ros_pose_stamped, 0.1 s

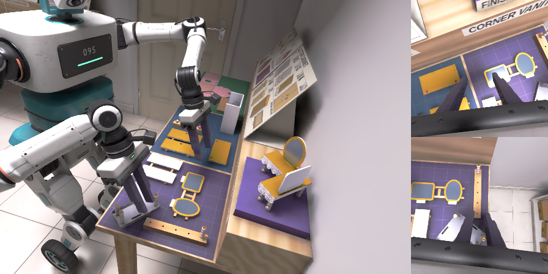R 500 -213 906, 38 3 -93, 8 -100 0, 26. L 546 64 914, 35 0 -94, -2 -100 -1, 67. Base. Camera 734 -554 1441, -24 77 -59, 91 40 15
right_pose: {position: {x: 0.5005, y: -0.2125, z: 0.9065}, orientation: {x: -0.980, y: -0.039, z: -0.193, w: 0.008}}
right_gripper: {position: 0.0259}
left_pose: {position: {x: 0.5458, y: 0.0643, z: 0.9144}, orientation: {x: -0.984, y: 0.012, z: -0.177, w: 0.001}}
left_gripper: {position: 0.0668}
base: {forward: 0.0000, left: 0.0000, turn_left: 0.000}

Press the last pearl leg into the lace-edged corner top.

right_pose: {position: {x: 0.5496, y: -0.2024, z: 0.9051}, orientation: {x: -0.980, y: -0.039, z: -0.197, w: 0.008}}
right_gripper: {position: 0.0299}
left_pose: {position: {x: 0.5457, y: 0.0643, z: 0.9144}, orientation: {x: -0.984, y: 0.012, z: -0.176, w: 0.001}}
base: {forward: -0.0002, left: 0.0000, turn_left: 0.000}
